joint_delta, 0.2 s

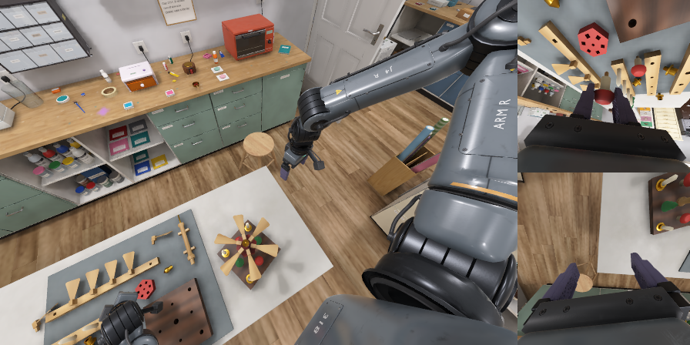R joints -30 128 9 126 -50 12 143, 370 -385 297, 0 0 -100, 0 100 0, 94. L joints 4 42 -40 114 44 -84 45, 461 343 147, 46 40 -79, -66 76 0, 34. Torso joints 583. Base. Camera 208 -47 860, 37 -35 -86, -69 -72 0

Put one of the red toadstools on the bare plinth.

R501500499500500500500500 L595580296552523465617466 B500500500
